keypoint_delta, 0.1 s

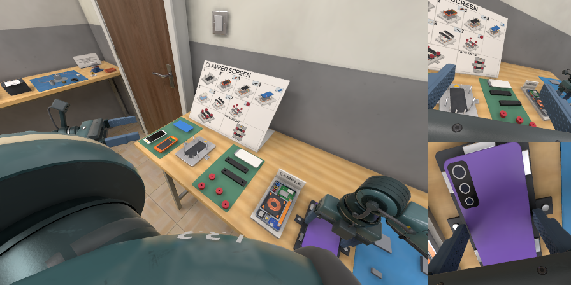R 322 482 141, 0 100 0, 77 0 -64, 83. L -234 264 345, 89 7 45, 46 -17 -87, 110. Base. Camera 513, 0 68 73, 100 0 0

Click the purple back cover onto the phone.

R500497500491500507508500493 B500500500
